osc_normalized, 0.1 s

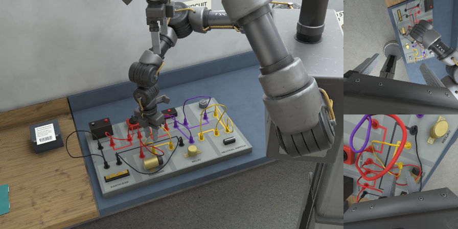R 536 -156 128, 0 0 -100, -89 46 0, 28. L 450 -78 589, 0 0 -100, 1 -100 0, 110. Base. Camera 220 926 1135, 16 -76 -63, -98 -16 -5

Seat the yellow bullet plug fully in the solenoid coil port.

[-0.014, -0.023, -0.048, 0.000, 0.000, 0.000, 0.50, 0.000, 0.000, 0.000, 0.000, 0.000, 0.000, -1.00, 0.000, 0.000, 0.000]
